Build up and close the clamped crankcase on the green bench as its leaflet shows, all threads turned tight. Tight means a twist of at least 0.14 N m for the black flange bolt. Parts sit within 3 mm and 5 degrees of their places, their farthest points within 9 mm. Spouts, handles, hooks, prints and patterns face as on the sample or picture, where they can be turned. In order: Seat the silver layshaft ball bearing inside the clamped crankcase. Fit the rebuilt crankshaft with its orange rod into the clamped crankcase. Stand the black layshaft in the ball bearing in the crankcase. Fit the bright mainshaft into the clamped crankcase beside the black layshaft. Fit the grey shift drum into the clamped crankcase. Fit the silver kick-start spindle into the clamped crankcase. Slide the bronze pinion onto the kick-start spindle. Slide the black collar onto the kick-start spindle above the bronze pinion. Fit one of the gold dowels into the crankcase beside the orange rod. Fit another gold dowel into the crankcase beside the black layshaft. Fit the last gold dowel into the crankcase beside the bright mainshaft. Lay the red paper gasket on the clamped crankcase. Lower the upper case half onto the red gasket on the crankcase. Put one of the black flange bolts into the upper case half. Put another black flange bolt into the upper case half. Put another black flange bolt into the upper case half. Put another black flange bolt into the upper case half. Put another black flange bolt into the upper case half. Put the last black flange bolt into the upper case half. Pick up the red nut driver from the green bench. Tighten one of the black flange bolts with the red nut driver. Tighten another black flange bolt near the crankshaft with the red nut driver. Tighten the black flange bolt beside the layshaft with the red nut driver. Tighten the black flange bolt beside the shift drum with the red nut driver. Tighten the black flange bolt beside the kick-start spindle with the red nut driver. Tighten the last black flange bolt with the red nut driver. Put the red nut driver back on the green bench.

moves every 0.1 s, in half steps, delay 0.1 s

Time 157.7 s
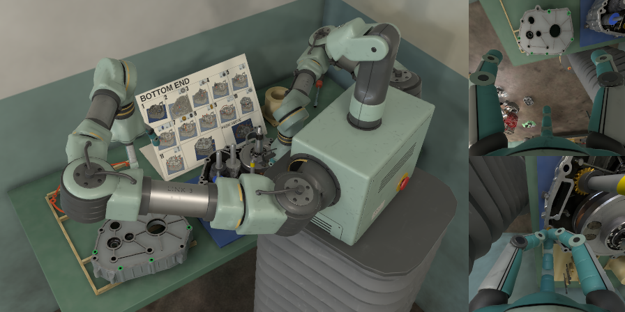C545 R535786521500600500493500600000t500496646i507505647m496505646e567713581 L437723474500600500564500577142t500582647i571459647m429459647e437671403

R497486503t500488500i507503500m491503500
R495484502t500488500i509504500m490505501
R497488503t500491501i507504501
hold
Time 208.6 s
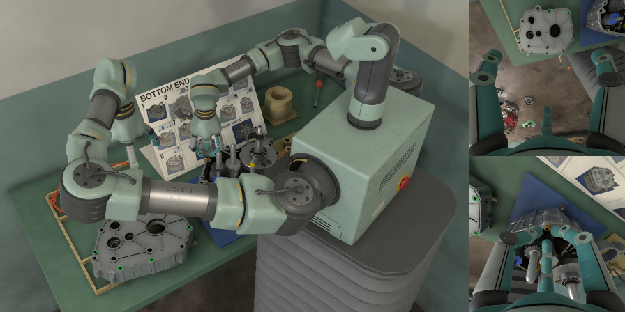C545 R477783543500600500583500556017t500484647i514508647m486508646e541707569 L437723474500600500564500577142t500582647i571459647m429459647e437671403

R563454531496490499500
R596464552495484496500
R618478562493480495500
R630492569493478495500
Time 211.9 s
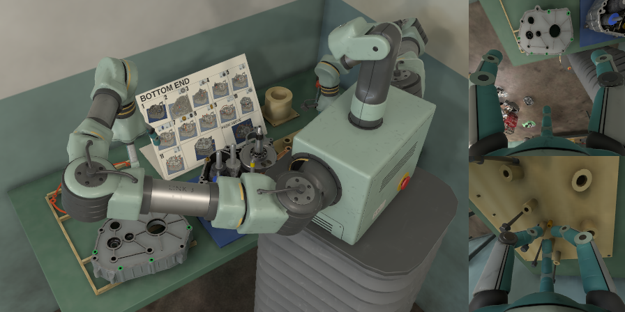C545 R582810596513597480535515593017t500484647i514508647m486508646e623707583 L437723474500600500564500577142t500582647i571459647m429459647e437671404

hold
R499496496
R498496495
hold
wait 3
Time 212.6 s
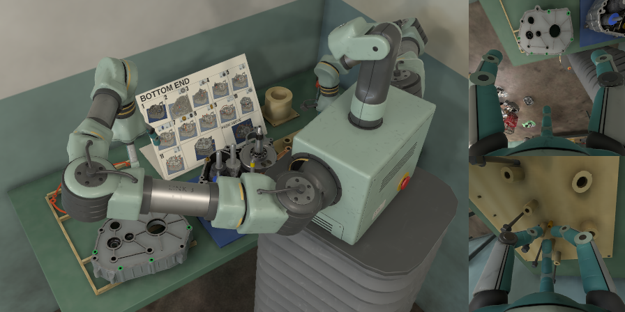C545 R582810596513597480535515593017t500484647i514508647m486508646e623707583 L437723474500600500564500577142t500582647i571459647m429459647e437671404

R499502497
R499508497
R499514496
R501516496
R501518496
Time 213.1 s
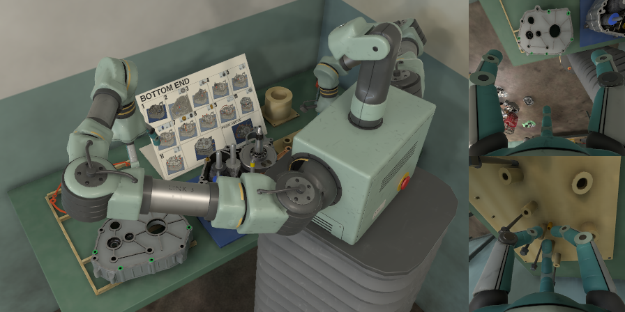C545 R582812596513597480535515593017t500484647i514508647m486508646e622708583 L437723474500600500564500577142t500582647i571459647m429459647e437671404

R501520498
R501520498
R501520498
R501520498
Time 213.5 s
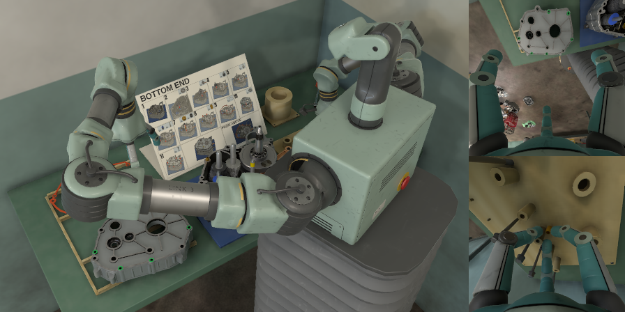C545 R582815596513597480535515593017t500484647i514508647m486508646e621709583 L437723474500600500564500577142t500582647i571459647m429459647e437671404

R501516498
R501510498
hold
hold
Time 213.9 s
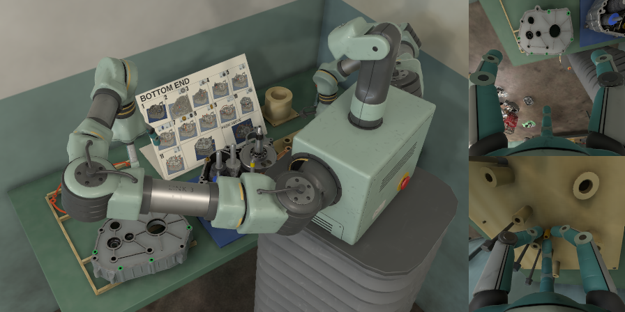C545 R582818596513597480535515593017t500484647i514508647m486508646e619711583 L437723474500600500564500577142t500582647i571459647m429459647e437671404

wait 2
Rt500506500i495497500m504498501
Rm504498501
Rt500506500i494497500m504497500
Rt500506499i494497499m506496499
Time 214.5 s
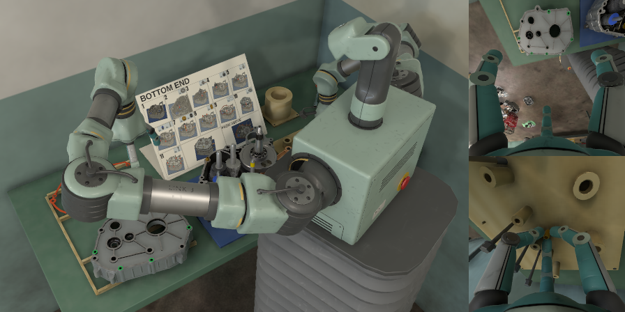C545 R582818596513597480535515593009t500489647i511506647m488507647e619712583 L437723474500600500564500577142t500582647i571459647m429459647e437671404

Rt500502499i497498498m503498498
Rt500504497i494496496m507496496
Rt500507496i490494493m511494493
Rt500509495i488494493m512493493
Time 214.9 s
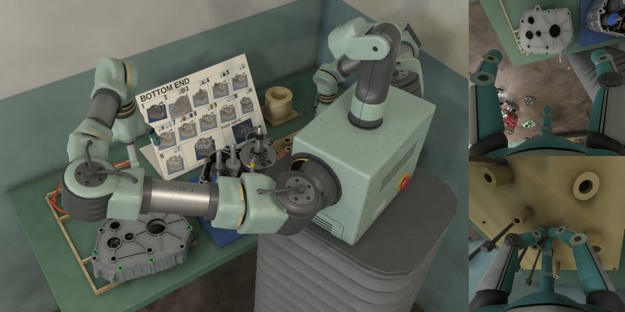C545 R582818596513597480535515593006t500490646i509505647m490506647e619711583 L437723474500600500564500577142t500582647i571459647m429459647e437671404

hold
hold
hold
Ri489496494
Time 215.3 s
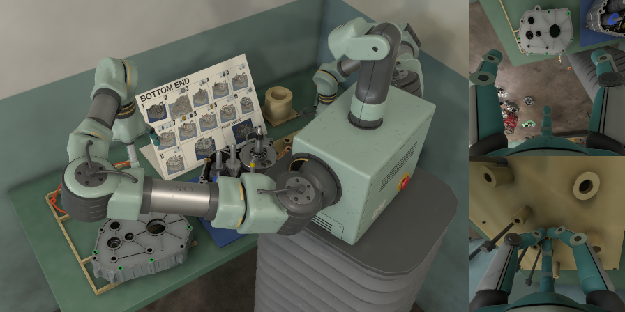C545 R582818596513597480535515593004t500491646i509504646m490506647e619712583 L437723474500600500564500577142t500582647i571459647m429459647e437671404

hold
hold
R498488499
R497476503t500507497i490496495m510493494
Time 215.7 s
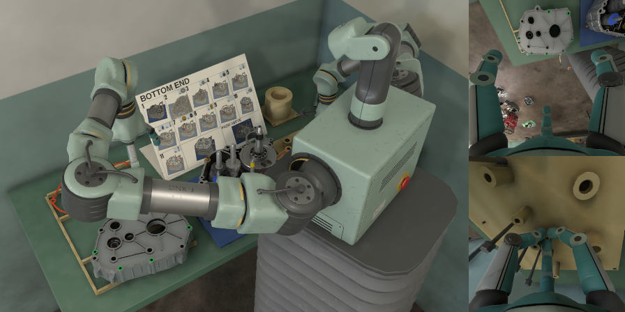C545 R582818596513597480535515593004t500491646i509504646m490506647e619712583 L437723474500600500564500577142t500582647i571459647m429459647e437671404

R494464504
R494454506t500506497i490497495
R492440505
R487428500500502500500
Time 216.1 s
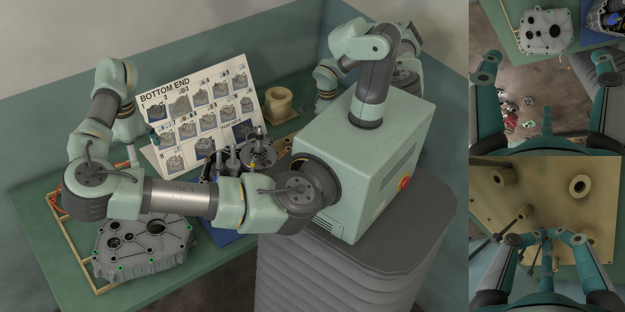C545 R581813597512597480535515593005t500491646i509505646m490506647e620709583 L437723474500600500564500577142t500582647i571459647m429459647e437671404

R464418487500506500500
R436416470500510500500
R408422456502512501500
R389430447502514501500
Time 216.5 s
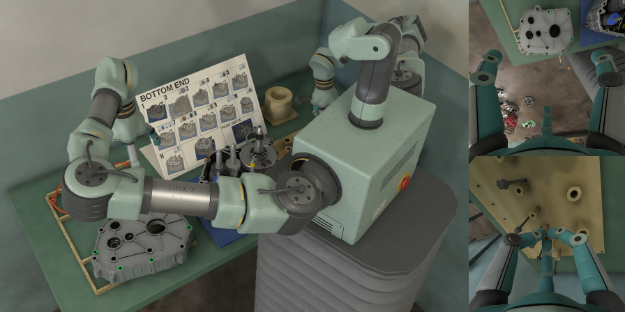C545 R575801595512597480538515591005t500491646i509505646m490506647e622705583 L437723474500600500564500577142t500582647i571459647m429459647e437671404

R381438442500516500500
R377444440500518500500e418490519
R375448440500518500500
R373450439500518500500
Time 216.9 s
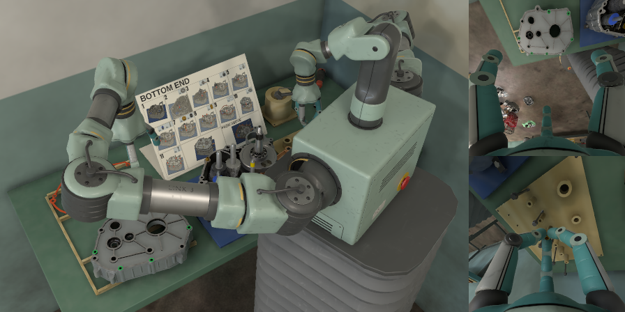C545 R556792587510597479545514588005t500491646i509505646m490506647e614703585 L437723474500600500564500577142t500582647i571459647m429459647e437671404

R373452441500518500500
R373454441500518500500
R371456440500518500500
R371460440500518500500
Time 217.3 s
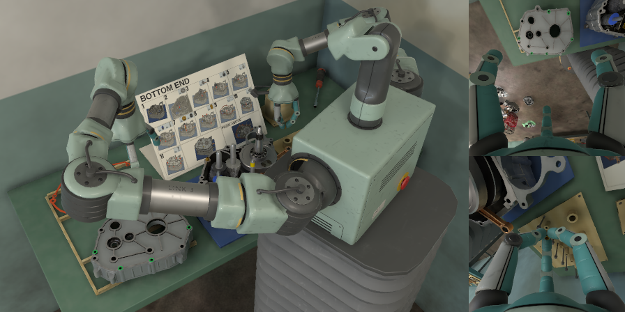C545 R536785578508597479554514583005t500491646i509505646m490506647e600701588 L437723474500600500564500577142t500582647i571459647m429459647e437671404

R369466440499518502500
R369472440499518502500
R367480439499518502500
R369488438500518500500
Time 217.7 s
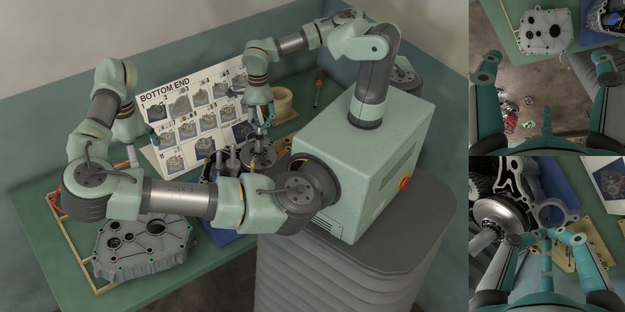C545 R513780567506597478563514577005t500491646i509505646m490506647e577702586 L437723474500600500564500577142t500582647i571459647m429459647e437671403

R377504440500518500500
R393518448500516500500
R426528463
R459530479499506502500
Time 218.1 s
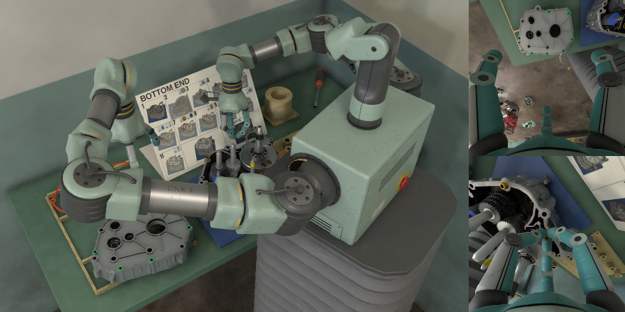C545 R496781560504597477569514571005t500491646i509505646m490506647e564704582 L437723474500600500564500577142t500582647i571459647m429459647e437671403

R484524492
hold
hold
R503500499
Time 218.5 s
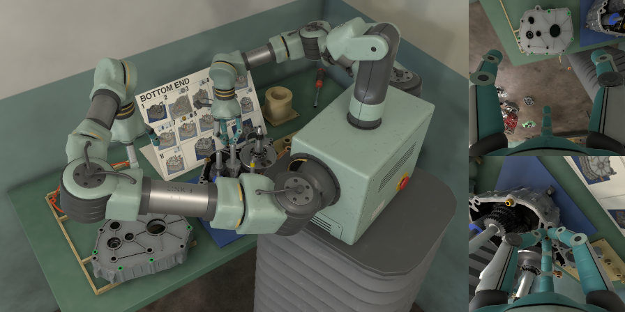C545 R493785558503597477570514570005t500491646i509505646m490506647e558708579 L437723474500600500564500577142t500582647i571459647m429459647e437671403

hold
Ri491498496
R503498499
hold
hold
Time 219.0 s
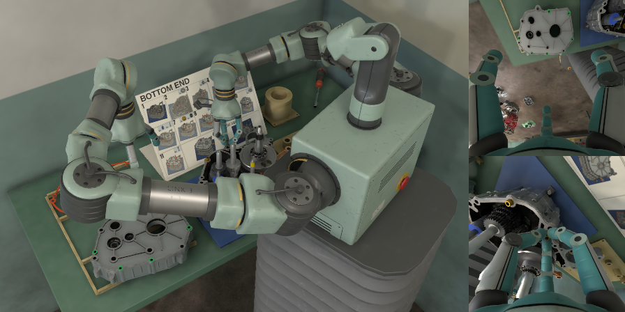C545 R492785558503597477570514570005t500491646i509505647m490506647e559708579 L437723474500600500564500577142t500582647i571459647m429459647e437671403

hold
hold
R506498502
hold
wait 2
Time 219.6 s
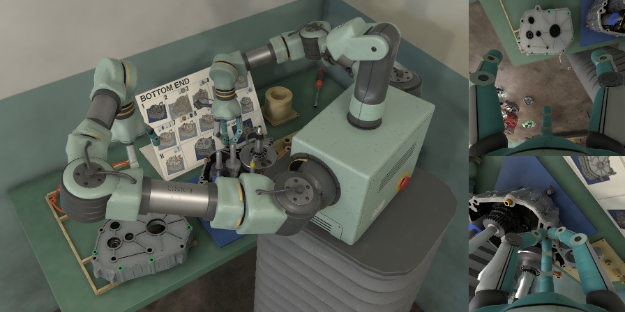C545 R493785558503597477570514570005t500491646i509505647m490506647e559708579 L437723474500600500564500577142t500582647i571459647m429459647e437671403

hold
R503500499504500499500t500507497i490496495m511494494
R501502496509500499500i489496494
R501504496511500498500
R501504496511500498500m511493493
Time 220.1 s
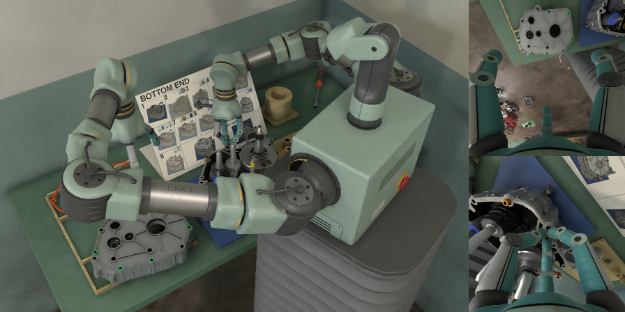C545 R493786558504598479570512571005t500491646i509505647m490506647e558707579 L437723474500600500564500577142t500582647i571459647m429459647e437671403

R501502496509500499500
R503500499
hold
hold
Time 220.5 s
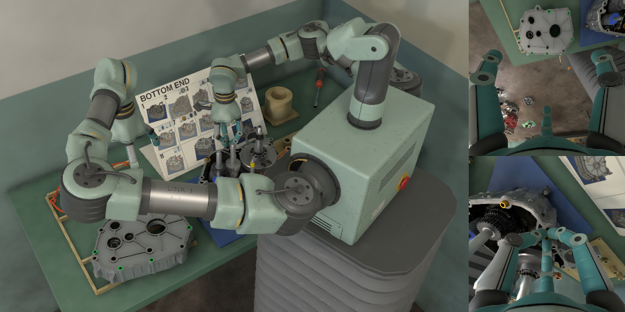C545 R493787558504599483570509571005t500491646i508505646m490506647e557707579 L437723474500600500564500577142t500582647i571459647m429459647e437671403

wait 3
R503500499
R501502498
hold
R501502498500498500500
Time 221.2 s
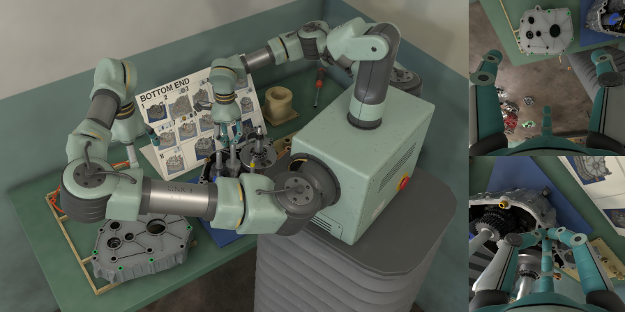C545 R493787558504599484570509571005t500491646i508505646m490506647e557707579 L437723474500600500564500577142t500582647i571459647m429459647e437671403

R503502499500492500500
R503502499500484500500
R503502499500478500500
R501500498502478501500
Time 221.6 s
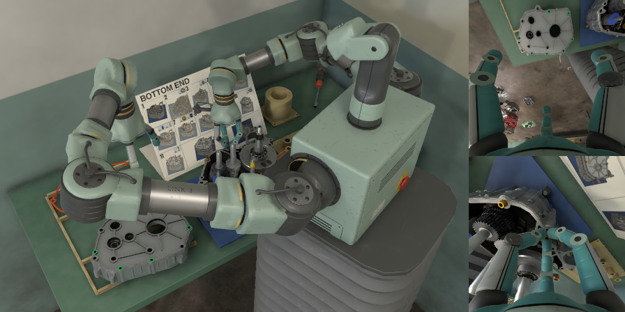C545 R493788558506599484565509575005t500491646i508505646m490506647e556707578 L437723474500600500564500577142t500582647i571459647m429459647e437671403

R503500499500490500500
R503500499500506500500
R504502499500518500500
R504504499500522500500
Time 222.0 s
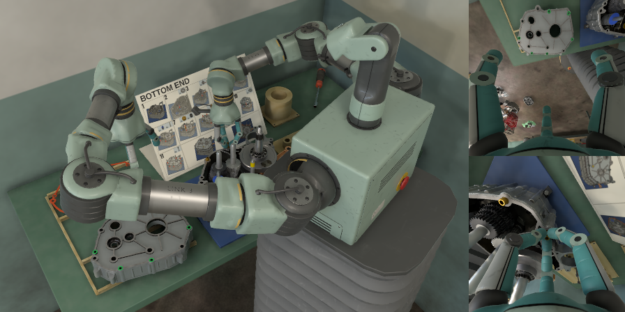C545 R493788558506599484563508577005t500491646i508505646m490506647e556707578 L437723474500600500564500577142t500582647i571459647m429459647e437671403

hold
R503502499500510500500t499507496i490497495
hold
hold
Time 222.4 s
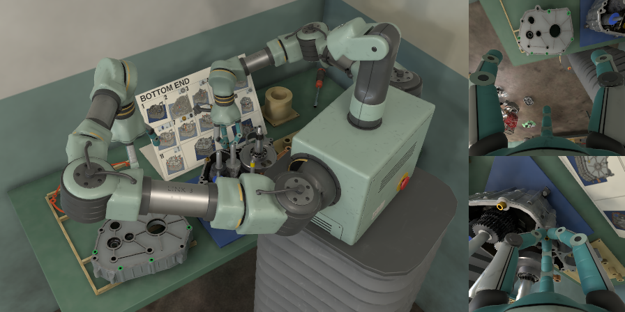C545 R493789558505599484569508572004t500491646i508505646m490506647e557708578 L437723474500600500564500577142t500582647i571459647m429459647e437671403

hold
hold
hold
R504502499
R504504499
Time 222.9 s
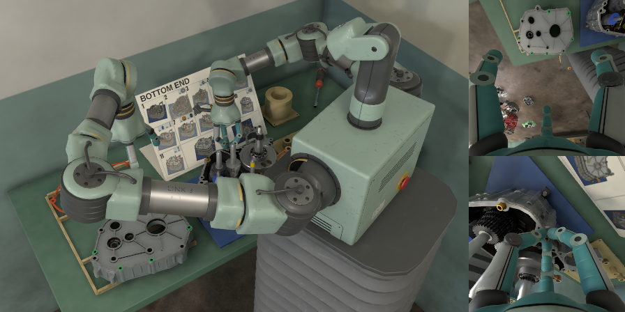C545 R493789558505599484570508571004t500491646i508505646m490506647e557708578 L437723474500600500564500577142t500582647i571459647m429459647e437671403

R506506500
R507506498
hold
hold
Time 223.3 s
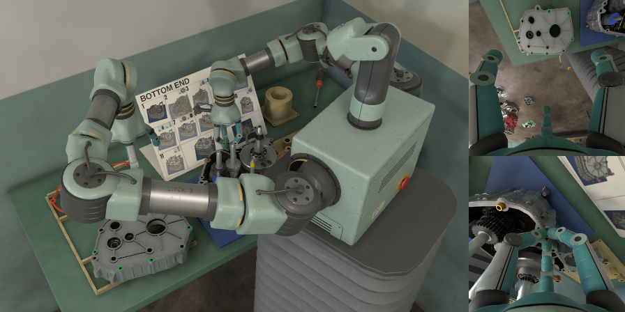C545 R493789558504599484570508571004t500491646i508505646m490506646e557708578 L437723474500600500564500577142t500582647i571459647m429459647e437671403

hold
R504502499t499507496i491497496m512494494
R503498499t499506497i493498497m509495496
R503496499t500502499i498499499m503498499
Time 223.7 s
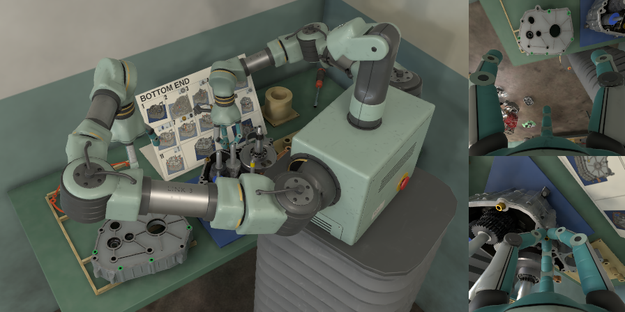C545 R493789558504599484570508571005t500491646i508505646m490506647e557708578 L437723474500600500564500577142t500582647i571459647m429459647e437671403

R503494499t500499500i501500500m499500500
R503490499t500498500i502501500m498501500
R503486499502500501500t500497500i502502500m497501500
R503478497511500504500t500496500i503502500m497502500
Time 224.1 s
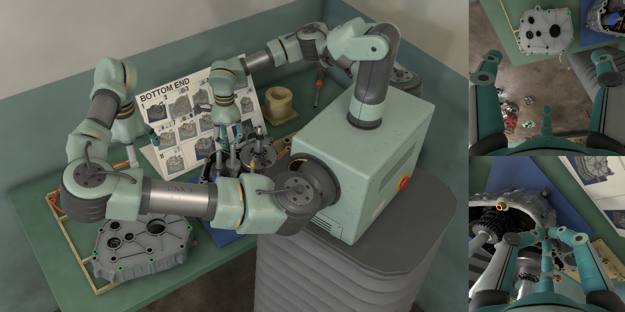C545 R493788558505599484570508571009t500489646i510505647m488507647e557708578 L437723474500600500564500577142t500582647i571459647m429459647e437671403

R506474496521500508500
R506476494525500507500t500497500i503502500m499501499
R508480495525500507500
R505486498518500504500
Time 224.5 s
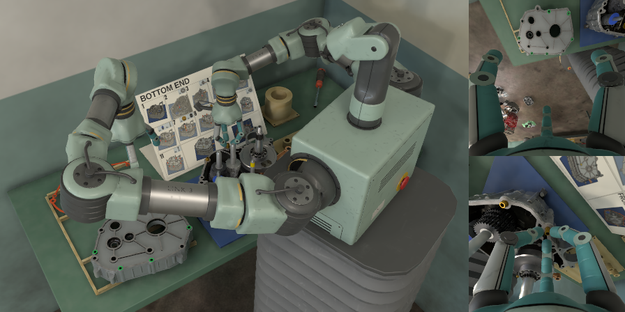C545 R493785558502600494570503572015t500485646i513508646m486508646e557705579 L437723474500600500564500577142t500582647i571459647m429459647e437671403

hold
hold
R503496499502500501500
hold
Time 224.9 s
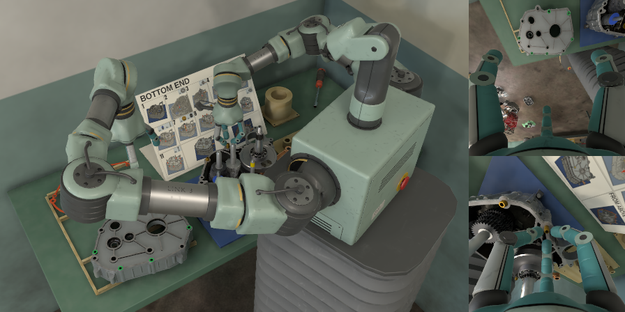C545 R493784558500600500570500572017t500484646i514508647m485508646e557703579 L437723474500600500564500577142t500582647i571459647m429459647e437671403

hold
hold
Rt500503500i497498500m503499500
Rt500504500i496498500m503498500
Rt500504500i496498500
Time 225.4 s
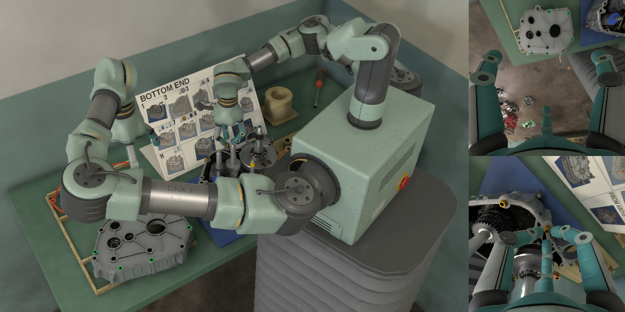C545 R493784558500600500570500572016t500485646i514508647m486508646e557703579 L437723474500600500564500577142t500582647i571459647m429459647e437671403

Rt500504500i496497500m503498500
Rt500504501i496497500m503498501
Rt500504501i496497500m503498501
Rt500505500i495497500m504498500
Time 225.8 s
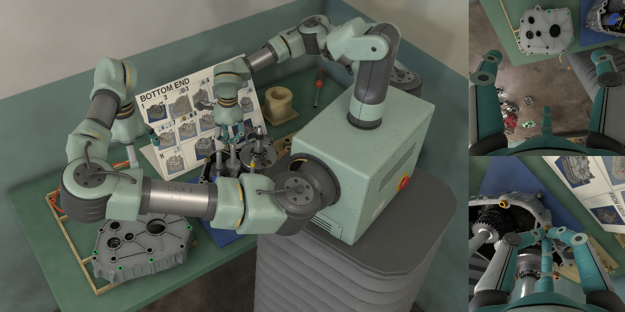C545 R493784558500600500570500572004t500491647i508504647m490506647e557703579 L437723474500600500564500577142t500582647i571459647m429459647e437671403

Rt500505500m505497500
Rt500504499m505497499
R503502499t500506497i493496496m506497497
R503506499t500506497i493496496m506497497
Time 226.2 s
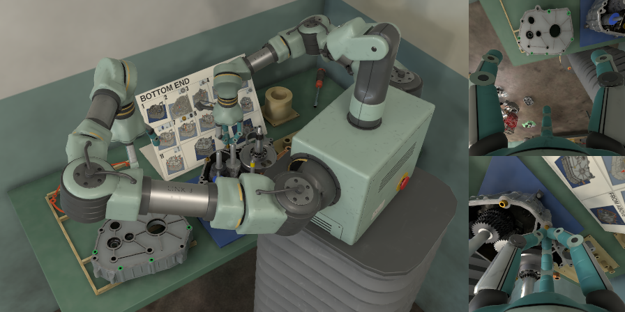C545 R493784558500600500570500572000t500493648i507504648m492504648e557703579 L437723474500600500564500577142t500582647i571459647m429459647e437671403

R503508499t500506497m506497497
R503508499i493495496
R504506499
R504504499
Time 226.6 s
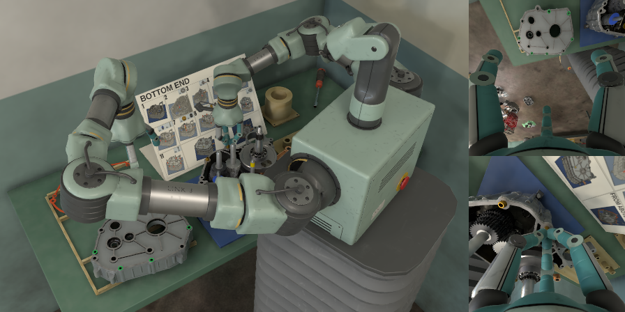C545 R493785558500600500570500572000t500494647i506504648m493504647e557704579 L437723474500600500564500577142t500582647i571459647m429459647e437671403

R504502499t500510495i488492493m511493493
Rt500518489i478486483m521487484
Rt500526482i468481472m530482473
Rt500528480i467481469m531482471
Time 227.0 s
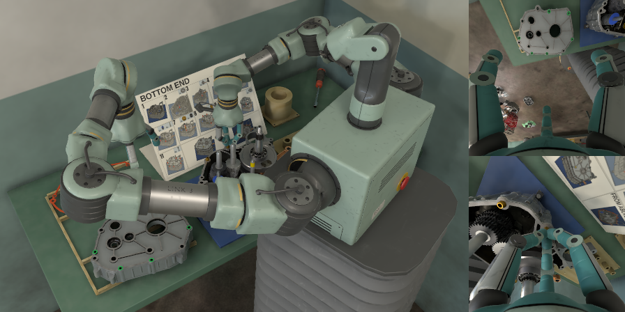C545 R493786558500600500570500572000t500494647i506504647m494504647e557704579 L437723474500600500564500577142t500582647i571459647m429459647e437671403

Rt500527481
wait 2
R504502499
R504504499
R504506499
R504508499
hold
R504508499i468480470
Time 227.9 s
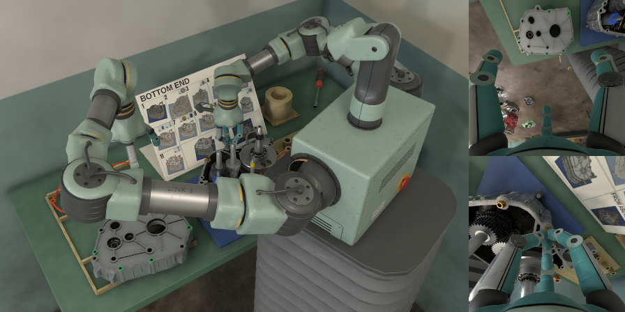C545 R493786558500600500570500572000t500495647i505504647m494504646e557704579 L437723474500600500564500577142t500582647i571459647m429459647e437671403

Rm531482472
hold
hold
R504510499
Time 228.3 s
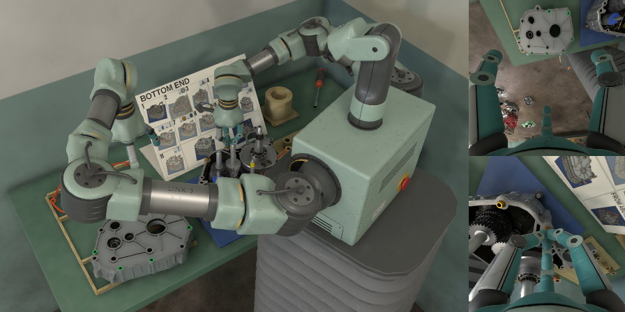C545 R493786558500600500570500572000t500495646i505504647m494504646e557704579 L437723474500600500564500577142t500582647i571459647m429459647e437671404

R503512499
hold
R503514499
hold
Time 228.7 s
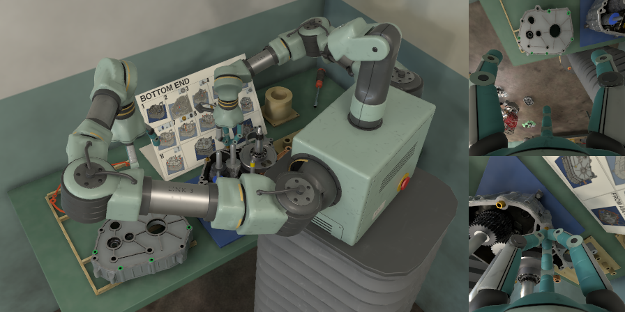C545 R493786558500600500570500572000t500495646i505504647m494504646e557705579 L437723474500600500564500577142t500582647i571459647m429459647e437671404

hold
hold
hold
R505514498
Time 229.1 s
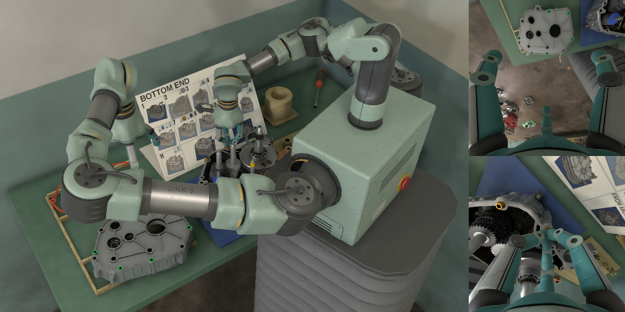C545 R493787558500600500570500572000t500495646i505504647m494504646e557705579 L437723474500600500564500577142t500582647i571459647m429459647e437671404

hold
R506516496t500523485i472482476m527484477
R506518496t500519488i476485481m523486482
Rt500515491i480487486m518489487
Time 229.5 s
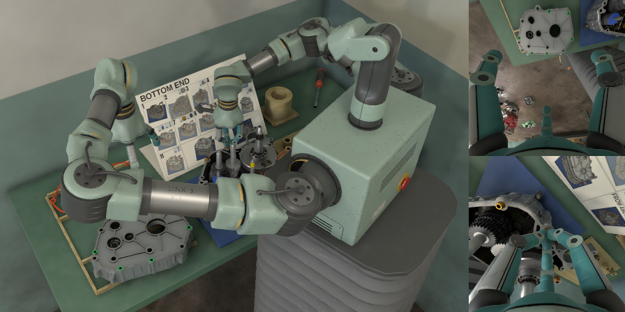C545 R493787558500600500570500572000t500495646i505504647m494504646e557705579 L437723474500600500564500577142t500582647i571459647m429459647e437671404

Rt500516491m519489487
Rt500517490i479486484m520488485
Ri478486483m521487484
Rt500518489i477485482m522487483
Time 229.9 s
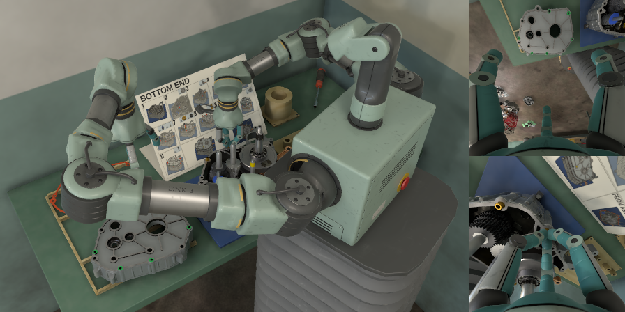C545 R493787558500600500570500572000t500495647i505504647m494504647e557705579 L437723474500600500564500577142t500582647i571459647m429459647e437671404

Rt500519488i476485481m523486482
R505512498t500520487i475484480
R504506499t500521487i474484479m525485480
R504498499
R503490499t500513491i482488485m518489486
R503482499t500499497i497497495m503498496
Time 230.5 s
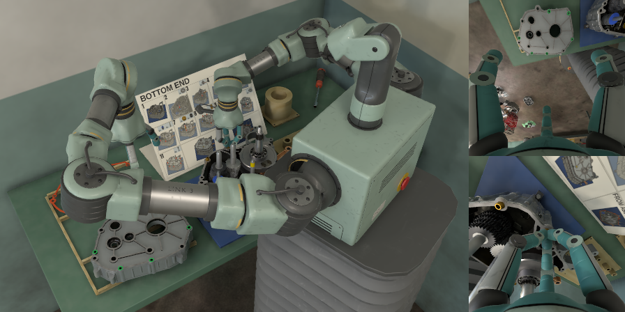C545 R493787558500600500570500572000t500495647i505504647m494504647e557705579 L437723474500600500564500577142t500582647i571459647m429459647e437671404

R503474499t500490500i508503499m493504500
R503472499t500490500i509505500m492505500
R503478499m493504501
hold
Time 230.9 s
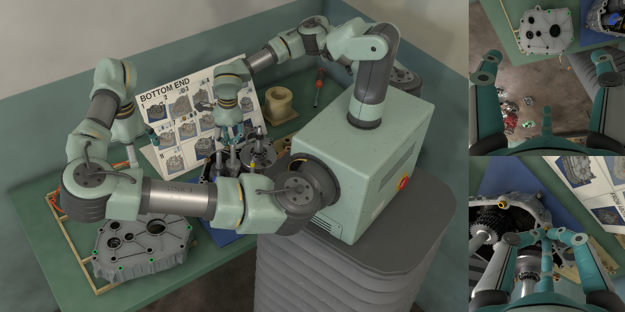C545 R493784558500600500570500572012t500485646i512507646m488507646e557703579 L437723474500600500564500577142t500582647i571459647m429459647e437671403

hold
hold
hold
hold
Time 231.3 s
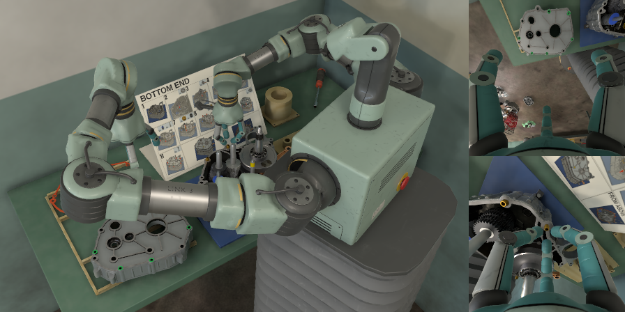C545 R493783558500600500570500572017t500484646i514508646m486508646e557703579 L437723474500600500564500577142t500582647i571459647m429459647e437671403

hold
Rt500504500i496498500m504498500
hold
Rt500504500i496497500m504498500
Rt500504500i496497500m504498500
